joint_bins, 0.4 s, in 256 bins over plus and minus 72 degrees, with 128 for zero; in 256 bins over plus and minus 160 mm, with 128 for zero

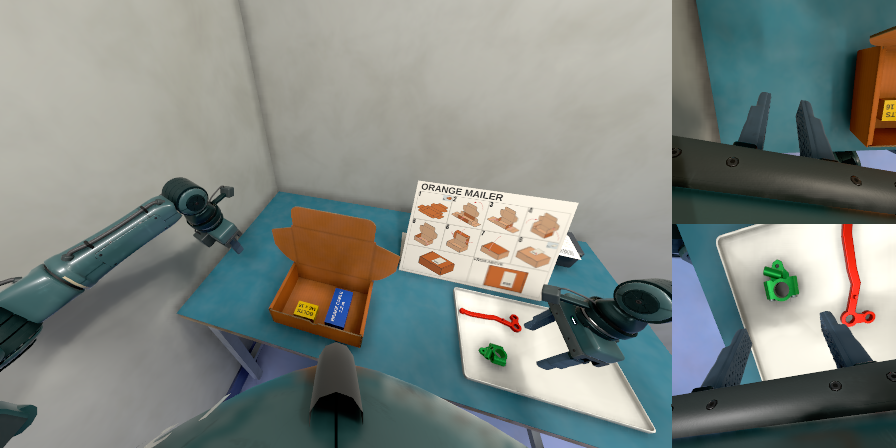R joints 63 96 -96 111 93 -53 -63, 300 -438 113, 5 20 -98, 96 -28 0, 71. L joints 49 48 -49 94 60 -85 3, 530 281 173, 25 -7 -97, -51 -86 -7, 28. Torso joints 454. Base. Head 0 42. Camera 113 0 629, 74 0 -67, 0 -100 0

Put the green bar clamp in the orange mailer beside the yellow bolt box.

120 108 118 117 118 145 135 165 128 128 128 128 128 128 128 64 128 128 128 128 128 128
